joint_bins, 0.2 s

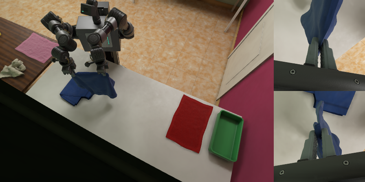R joints 145 -3 -139 66 -73 69 55, 557 -123 372, 0 0 -100, -100 0 0, 11. L joints 149 -6 -146 71 -49 73 -106, 556 94 372, 0 0 -100, -100 0 0, 7. Torso joints 624. Base. Camera 1158 307 1272, -45 2 -89, 2 100 1

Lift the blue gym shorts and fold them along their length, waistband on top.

128 128 128 128 128 128 128 15 128 128 128 128 128 128 128 13 128 128 128 128
